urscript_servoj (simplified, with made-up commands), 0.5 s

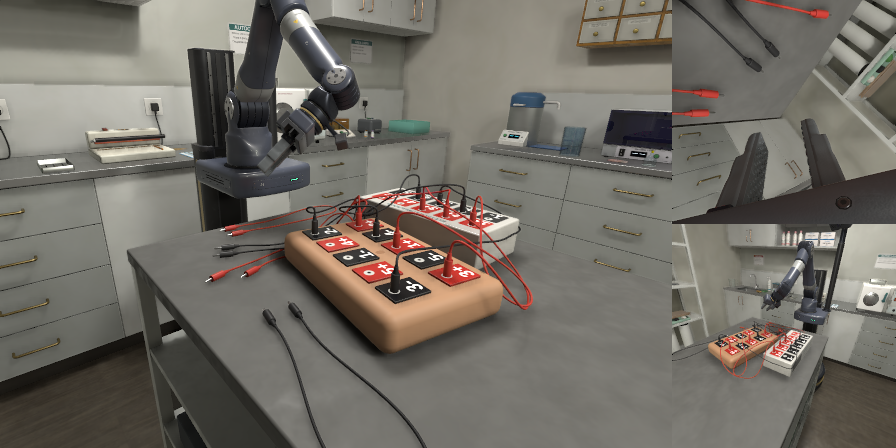R joints 5 42 84 -49 72 -24, 489 -202 1017, -20 -70 -68, 72 -58 38, 31. Torso joints 549. Base. Camera 1148 -602 1170, -70 63 -34, 66 75 2
servoj([0.0957, 0.7389, 1.4700, -0.8555, 1.2648, -0.4223])
rq_move(183)
set_torso([0.549])
set_base([0.000, 0.000, 0.0000])

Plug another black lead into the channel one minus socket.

servoj([0.1163, 0.8951, 1.5639, -1.0811, 1.1552, -0.5274])
